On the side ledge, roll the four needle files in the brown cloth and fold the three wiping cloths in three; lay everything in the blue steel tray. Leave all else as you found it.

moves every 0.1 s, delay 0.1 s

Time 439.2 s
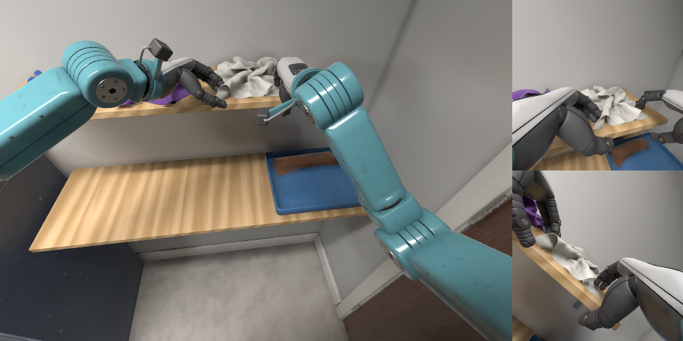C547 R513568368493584554490446583058t515510625i521583625m504583625e563590292 L479563362575564515513509401043t515482624i521424625m504424625e396558282

R499503500 L500500501
R499504500 L500500501t500496500i500504500m500505500
R499504500 L501500502t500497500i500504500m500505500
R499503500 Lt500497500i500504500m500505500
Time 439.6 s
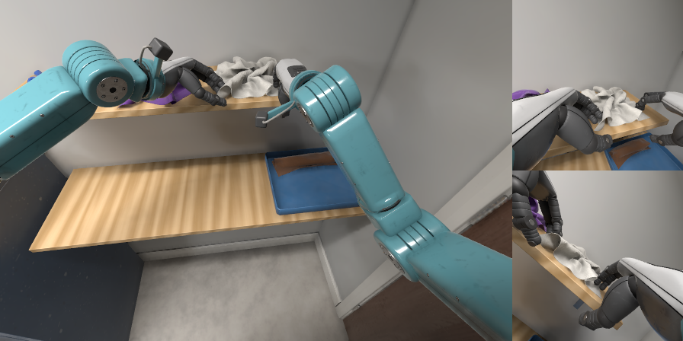C547 R512569368493584554490446583058t515510625i521583625m504583625e563591292 L479563362575564516513509401033t516477624i521428625m505429625e396558282

R499503500 L500500501i500504500m500505500
R499504500 L500500501t499497500i500504500m500505500
R498503500 L500500502t499497500i500504500m500505500
R499503500 Lt500497500i500504500m500505500
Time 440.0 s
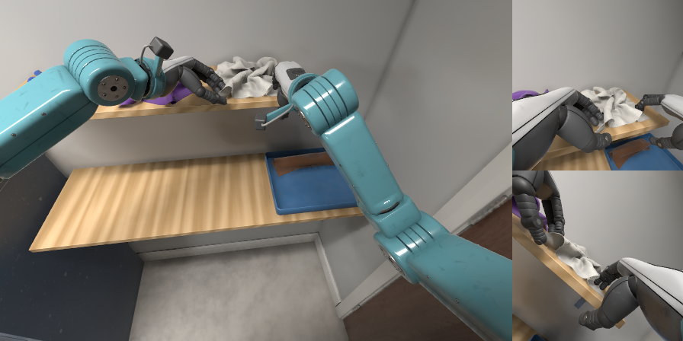C547 R512570368493584554490445583058t515510625i521583625m504584625e563592291 L479563363575564515513509401025t515474624i521433625m505435625e396558283

L500501502t500497500i500504500m500505500
Lt500496500i500504500m499505500
Rm501498500 L500501502i500504500m499506499
L501501502499500500500t500496500i500504500m500506499
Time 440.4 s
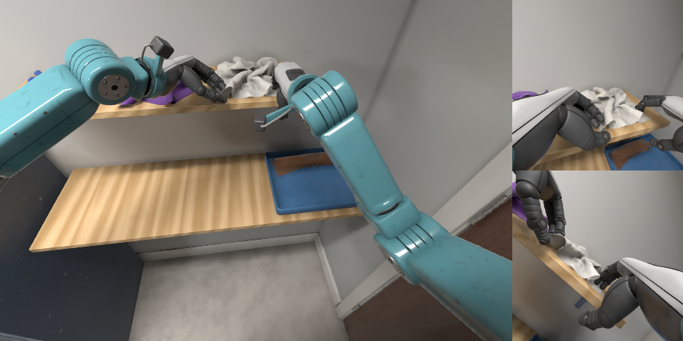C547 R512570368493584554490445583059t515510625i521584625m504585625e563592291 L479563364575564516513509401016t515470624i521438625m504440626e397558283

Lt500496500i500504500m500506499
Ri500499500m500497500 Lt500496500i500504500m500505500
Lt500496500i500504500m500504500
Lt500496500i500505500m500505500
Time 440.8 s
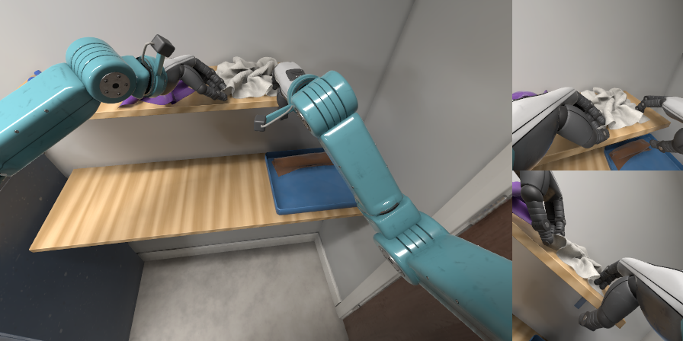C547 R512570368493584555490445583059t515510625i521584625m504585625e563592291 L479563364575564515513509401007t515465624i521443625m504445625e397558283

Lt500496500i500505500m500505500
Rm500496500 Lt500496500i500505500m500505500
Lt500496500i500505500m500505500
Lt500496500i500506499
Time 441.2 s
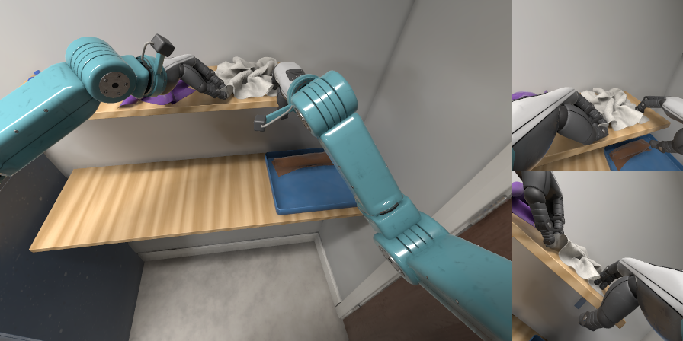C547 R512570368493583555490445583059t515510625i521584625m504584625e563592291 L479563364575564515513509401000t515462624i521447626m504450626e397558283

Ri500499500 Lt500494500
Lt500493499
Rm500496500 Lt500494498m500503498
Lt501485495i499511496m500507497
R500503499501500500500m500495500 Lt503476490i498517493m501510495
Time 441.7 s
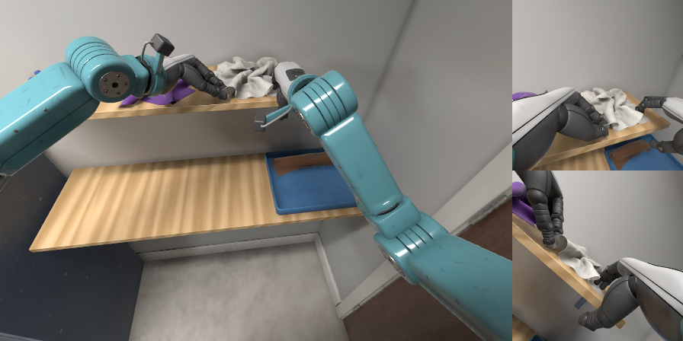C547 R512570368493583555490445583059t515510625i521583625m504584625e563592291 L479563364575564515513509401000t515462625i521449626m504451626e397558283

R500504497503500500500 Lt504471487i497520491m501511494
R501505495506500500500i500499500 Lt504471487
R501505494507500501500
R502505493508500501500 Lt504475489i497514493m498509495
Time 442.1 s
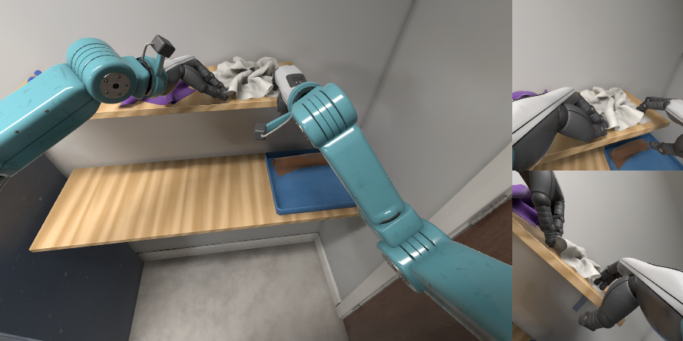C547 R512570366493579560490439579058t515510625i521583625m504584626e565594289 L480563364575564515512509401000t514459625i522454624m507453626e397558283

R502506493508500501500 Lt503482493i498509496m497506497
R502506493508500501500 Lt502486495i498506497m497505497
R501505493508500502500 Lt503484494i498508496m499506497
R501505493509500502500 Lt504481493i498511495m501507496
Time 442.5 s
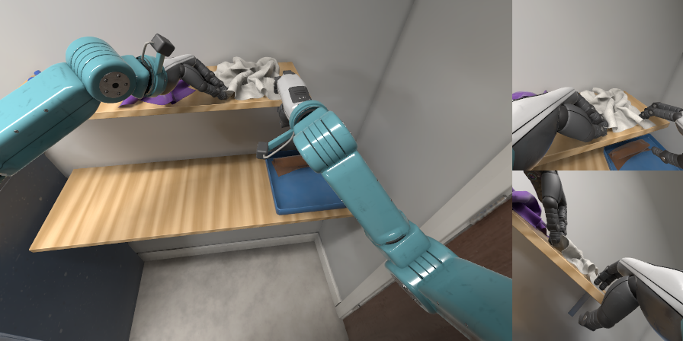C547 R512571364491571570491430570058t515510625i521583625m504583626e568598283 L480563364575564515512509401000t513459625i522452625m504452626e397558283

R501505492509500501500 Lt504479491i498513494m501508496
R501506493509500501500m501496499e509508484 Lt504476490i496514493
R501505493508500501500 Lt505474489i496515493m501510495
R501505494507500501500 Lt506473488i498517492
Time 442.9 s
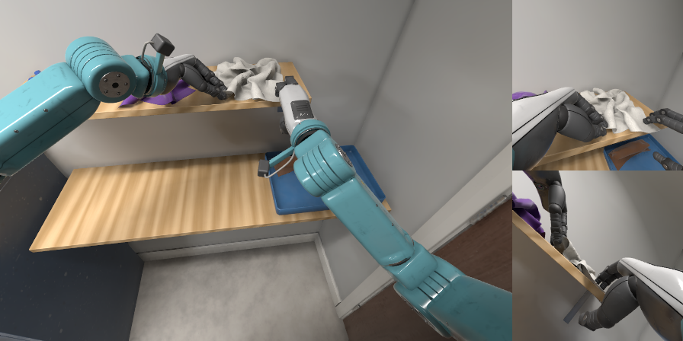C547 R513572361490562578492422561058t515510625i521583625m504583626e571603276 L480563364575564515512509401000t512459624i521453625m503453626e397558283

R500504495505500500500
R500503498502500500500
Rm499497500
hold
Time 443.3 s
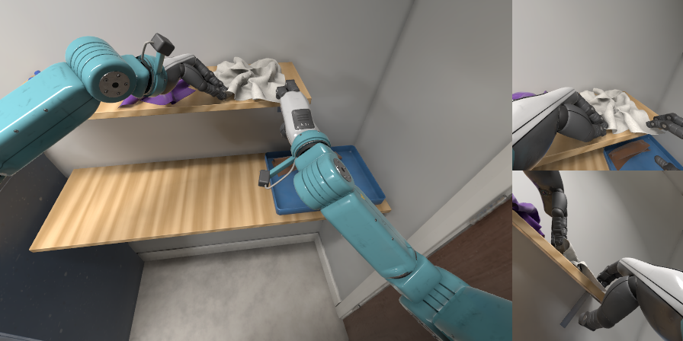C547 R513573359490556582493417555058t515510625i521583625m504583625e573605272 L480562364575564515512509401000t512459624i521454624m502453626e397558283

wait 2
R500501501t500504500i500495500m500494500
R500500502m500495500
R500499502t500504500i500495500m500495500
R500499502t500504500i500495500m500495500
R500498502t500504500i500495500m500494500
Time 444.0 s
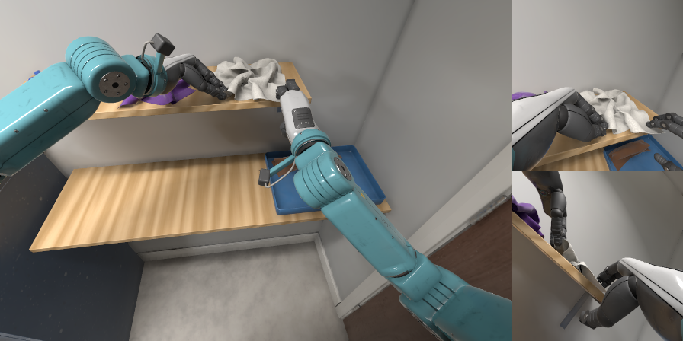C547 R513572360489556582493417555052t515513625i521581625m504581626e573604273 L480562364575564515512509401000t512459624i521454624m502453626e397558283

R500498503t500504500i500495500
R500498502t500504500i500495500m500494500
R500498502t500504500i500495500m500494500
R500497502t500504500i500494500m500494500
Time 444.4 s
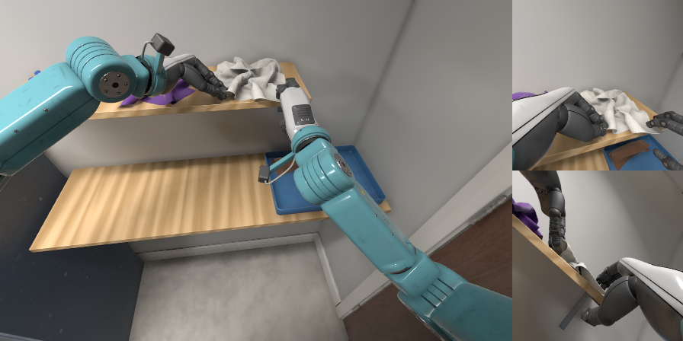C547 R513571360490556582493417555044t515517625i521576626m504577626e572604274 L480562364575564515512509401000t512459624i521454624m502453626e397558283

R499497502t500505500i500494500m500494500
R499497502t500505500i500494500m500493500
R500498502t500505500i500494500m500493500
R500498502t500505500i500494500m500493499
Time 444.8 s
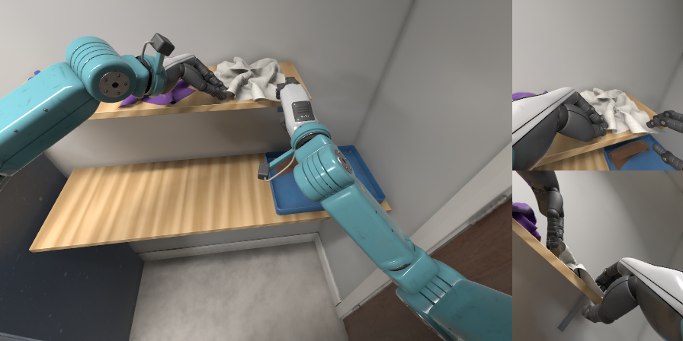C547 R513570361490556582493417556032t516523625i521570626m504570626e572603275 L480562364575564515512509401000t512459624i521454624m502453626e397558283

R500498502t500505500i500493500m500492499
R499498502t499506500i500493500m500493499
R499498501t499506499i500493499m500493499
R500498501t500505499i500492499m500493499
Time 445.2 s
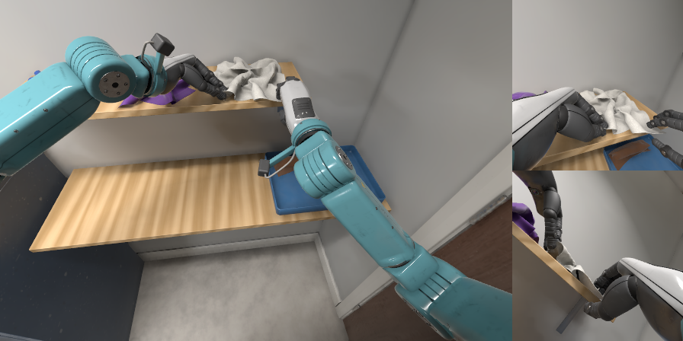C547 R513569362490556582493417555020t516529625i521563626m504564626e571603276 L480562364575564515512509401000t512459624i521454624m502453626e397558283

R500498502t500505499i500492499m500493499
R500498502t500504500m500494499
R500498502i500493499m500494499
Rt500503500i500493499m500494499
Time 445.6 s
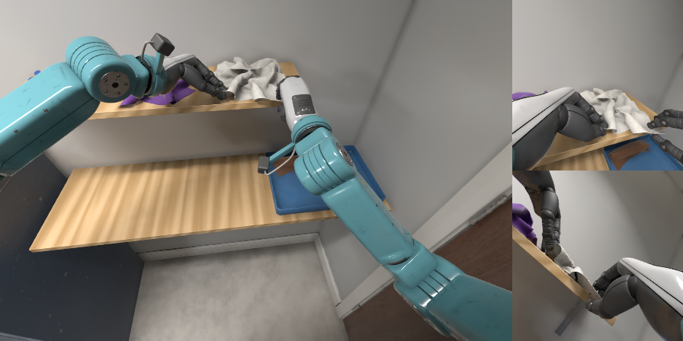C547 R513567362490556582493417555008t515534624i521557626m504557626e571602277 L480562364575564515512509401000t512459624i521454624m502453626e397558283

Rt500504500i500493499m500495500
Rt500504500i499493499m500495500
Rt500504500i499497499m500494499
Rt500505500i499498499m500493499
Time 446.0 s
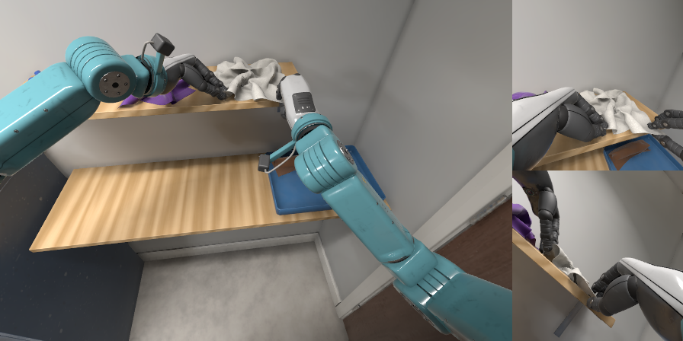C547 R513567362490556582493417555001t515537624i522554626m504554626e571602277 L480562364575564515512509401000t512459624i521454624m502453626e397558283

Rt500506500m500497499
Rt500507499
Rt500507499
Rt501510496i500492497m501493497
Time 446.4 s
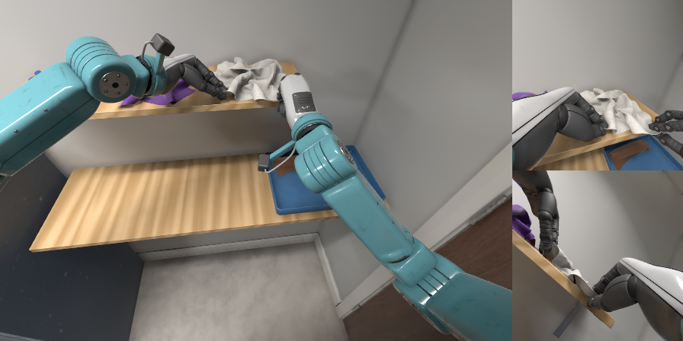C547 R513566362490556582493417555000t515539626i521552626m504553627e571602277 L480562364575564515512509401000t512459624i521454624m502453626e397558283

Rt502520492i499485494m501489495
Rt503528487i498480491m501486494
hold
Rm502487494
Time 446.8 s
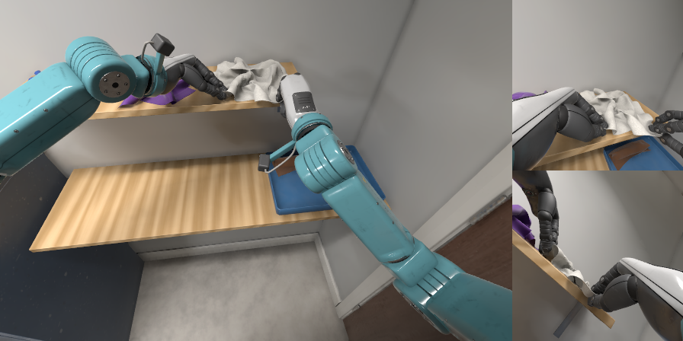C547 R513566362489555583493417555000t514541625i523548625m503552627e571602277 L480562364575564515512509401000t512459624i521454624m502453626e397558283

R500504501t505526488i497482491
hold
Rt505526488m499488493
R499503501 L499503500
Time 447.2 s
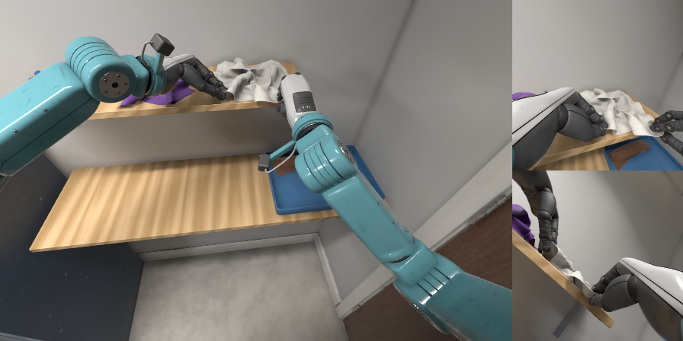C547 R513566362490555583493417555000t514543624i521548625m506551627e571602277 L479562364575564515513509401000t512459624i521454624m502453626e397558283

R499502501 L499502500
R500500501 L499501500500499502500
R501496501497500500500 L499497499503499505500
R502491500494500500500 L499493497505498509500
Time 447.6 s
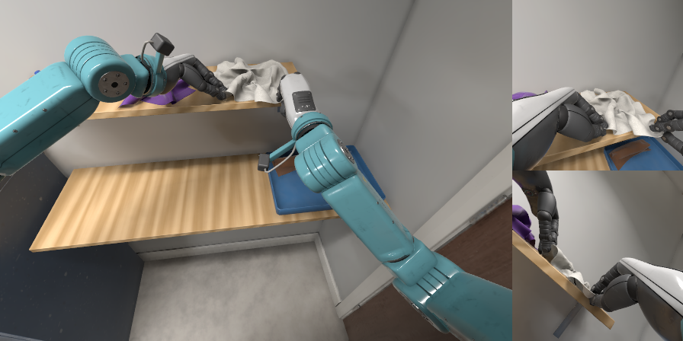C547 R513566362490556582493417555000t512543624i522548625m501550626e571602278 L479562364575565516513509401000t512459624i521454624m502453626e397558283

R503487498493500499500 L498489494506498512500t506475489i498514493m503509495
R503485496494500499500m503490495 L498487491506498513500t505482493i499510495m503506496
R504486496494500499500 L497487490507498512500t504487495i499506497m502505497
R504487497494500500500 L497489490507498512500t504487496e497486501
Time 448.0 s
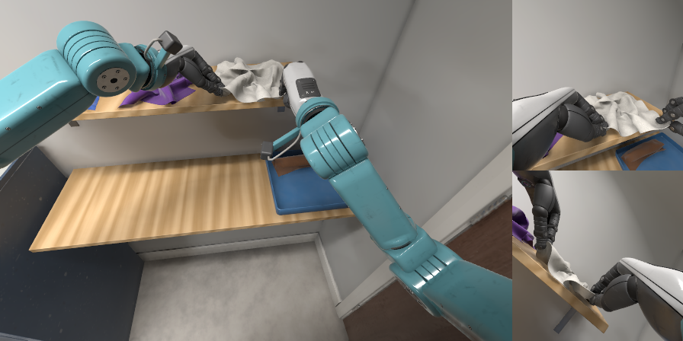C547 R514562361490562578492422562000t512544624i522548625m502549626e570598282 L478560362565572522513518402000t512458624i521454624m504452626e396554284

R504489496493500500500 L498492489506497512500
R504490494493500499500e498489513 L498492488505496512500t504486495i498508497
R505491493493500499500 L499493487504496512500
R505492492493500499500 L499494486505496513500t504484494i499510496m500508497
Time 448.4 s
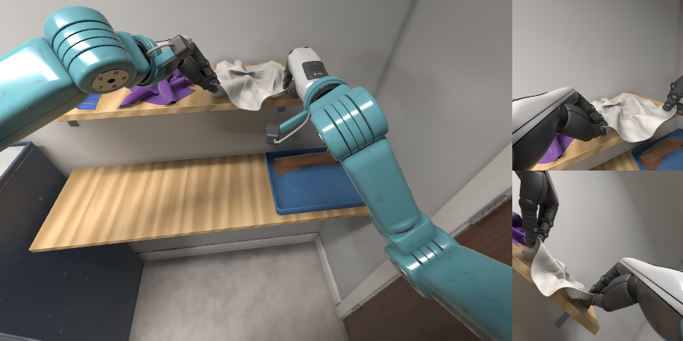C547 R516557359491570571491429569000t512544624i522548625m502549626e568594288 L476555357549581533513530406000t512458624i521453625m504451626e396549284

R504492490493500499500 L499495484505496513500t504487496i499508497m500506497
R504493489494500499500 L498495482505495512500
R505494488494500499500 L498496481505495512500
R505495488493500499500 L498497481504496512500t504486495m501506497
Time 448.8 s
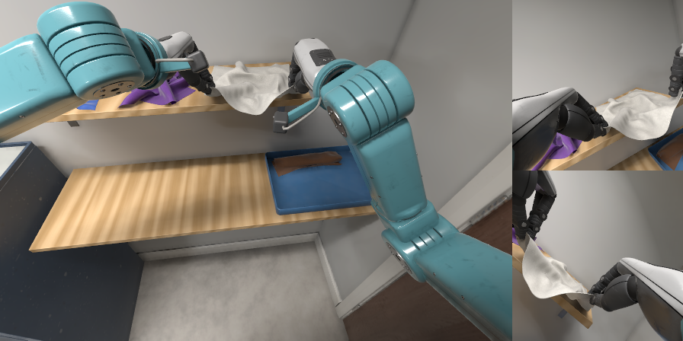C547 R517554355492576565490435575000t512544624i522548625m502549626e566591292 L475553352533585540513538409000t512459625i521453624m503452626e397545286

R504495489494500499500 L499498484503497510500t505483493i499510495m501507496
R503497492496500499500 L499499488503497508500t504487495i499507497m501506497
R502499496498501500500 L499500493
hold
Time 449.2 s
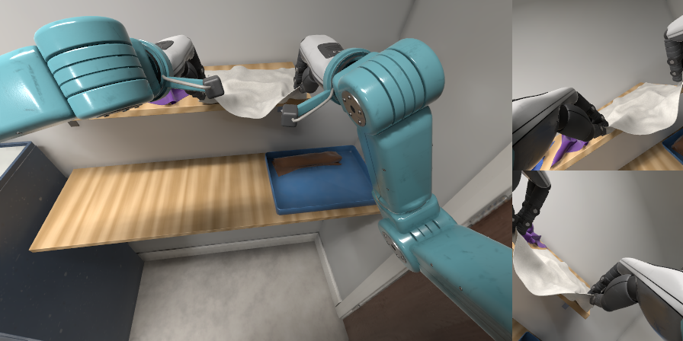C547 R519552350493581558489442581000t512544624i522548625m502549626e565588294 L474552344516586548512547412000t513458624i523453624m503451626e399541287

hold
R499500500
hold
hold
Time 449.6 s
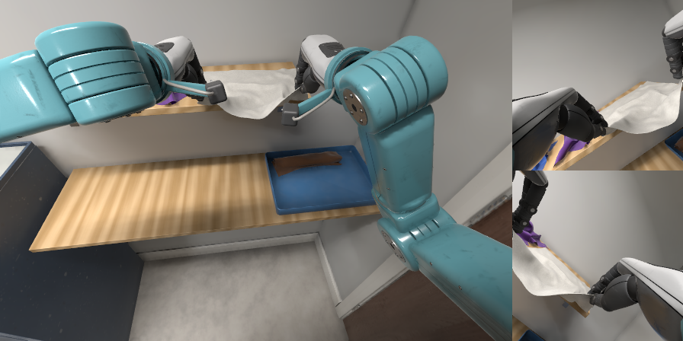C547 R519552349493582557490442581000t512544624i522548625m502549626e564588295 L474552344515586548512547412000t512458624i521453625m504451626e399541287

R502498500502500500500 L500497499502499502500
R503495499504500500500 L499495499505498504500e501492501
R505491499506500501500 L498491498509497505500e501491501
R506488499507500501500 L497488497511496506500e502493502
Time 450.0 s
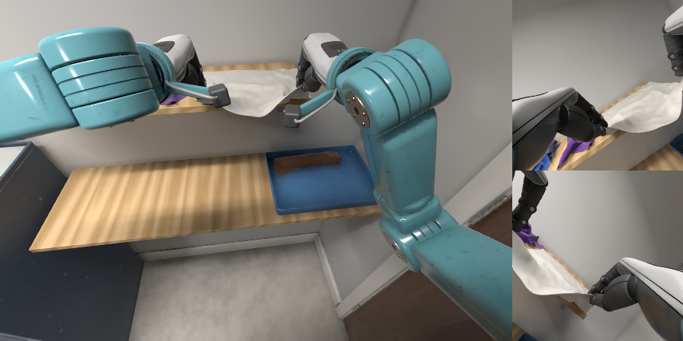C547 R520551349493579560490439579000t512544624i522548625m502549626e565588294 L473551344511584553511552415000t512458624i521453625m504451626e399540288

R506486499508500501500 L497487497511496507500
R505484499509500501500 L497485498511496507500i499508497
R504484499509500501500 L498484497512495507500
R503483499508500501500 L498483497512495507500
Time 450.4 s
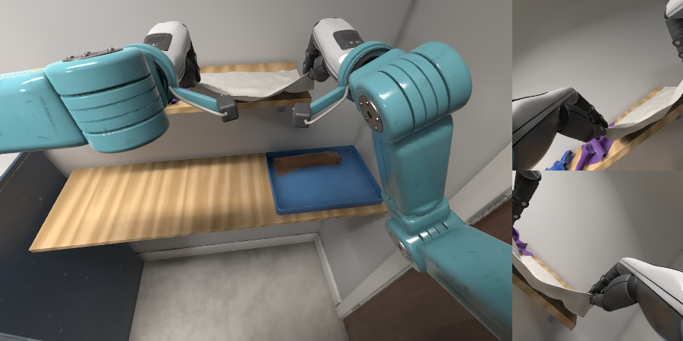C547 R522544349491572569491430571000t513544624i522548625m502548626e568588294 L471544343500575566511566425000t512458624i521453625m504451626e401537288

R503482498508500501500 L498482497511496506500
R502481498509500501500 L498482497510497505500
R501480498509500501500 L498480497510498504500
R501478497509500502500 L498478497509499502500e499489499
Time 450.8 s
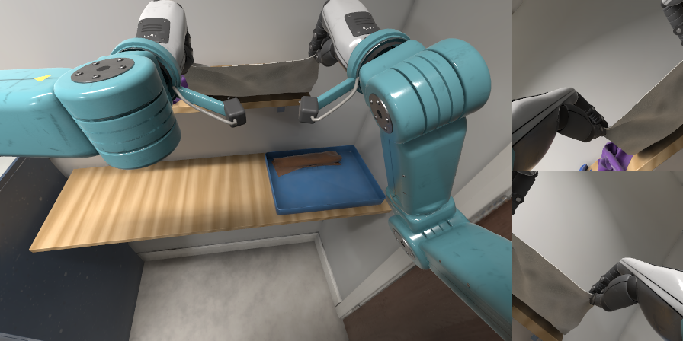C547 R523536349490562577492422562000t513544624i522548625m502548626e569587295 L470536342490563577508578438000t512459624i521453624m504452626e404533290

R501476497508500502500e501491507 L498476497508500501500e497487497
R500476497508500501500 L498476497508500501500e497488497
R500479497507500501500 L499479497507500501500e498491498
R501486497505500501500 L499486497505500501500e498493498
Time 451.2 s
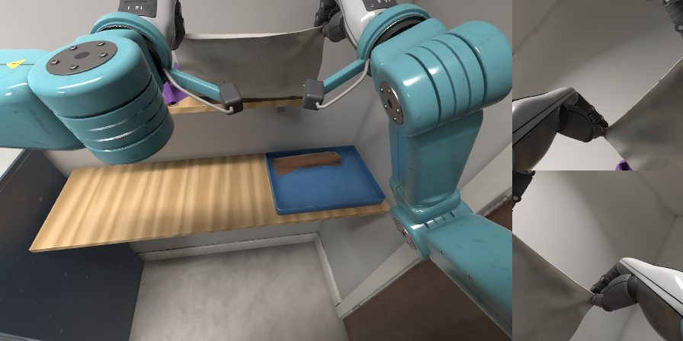C547 R524526348489553584493415552000t512544624i522548625m502548626e569583297 L469526341489553584507585448000t512459624i521454624m504452626e403529289

R500493500 Le499497499
R500497500 L500497500
hold
hold
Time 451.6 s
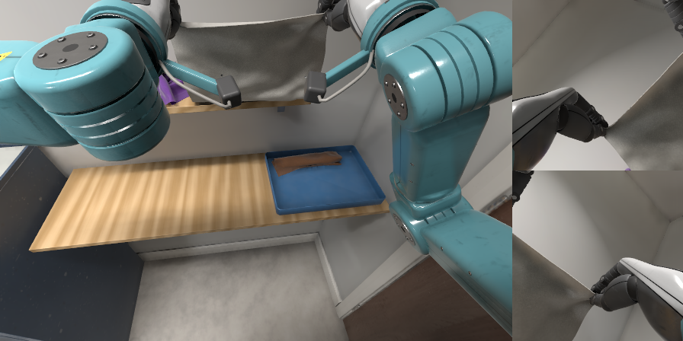C547 R524523347489550586494413550000t513544624i522548625m502548626e569582298 L469523341489550586506586450000t512459624i521454624m504452626e403527289

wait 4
B499502500
B492509502
B481519504
B474526505
